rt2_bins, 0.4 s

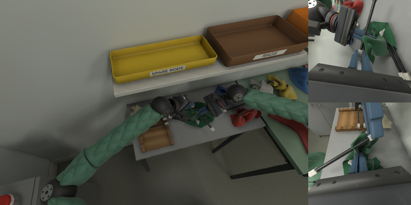R 716 -69 55, 0 76 -65, 98 14 16, 2. L 747 -35 112, 19 -81 -55, -10 54 -83, 11. Base. Camera 417 211 748, 52 -9 -85, -21 -98 -3

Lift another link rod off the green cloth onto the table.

0 128 128 128 128 128 128 250 128 127 132 128 128 128 243 128 128 128
